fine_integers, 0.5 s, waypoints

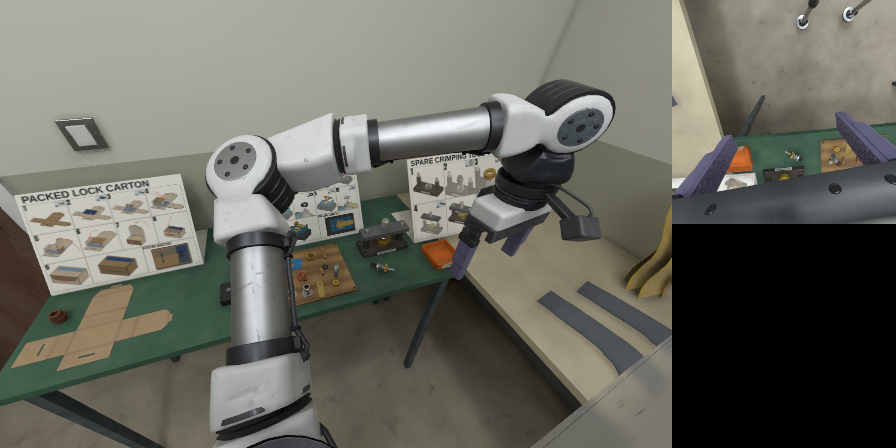R 410 -380 340, 0 0 -100, 0 100 0, 110. Base. Head -25 39. Camera 249 -36 648, 71 -33 -63, -42 -91 0
40992,-38046,33995,-5,-31410,-4,11000,0,0,0,-4314,6802

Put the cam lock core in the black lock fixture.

40929,-38056,34018,-7,-31413,3,11000,9515,907,-1274,-4314,6801
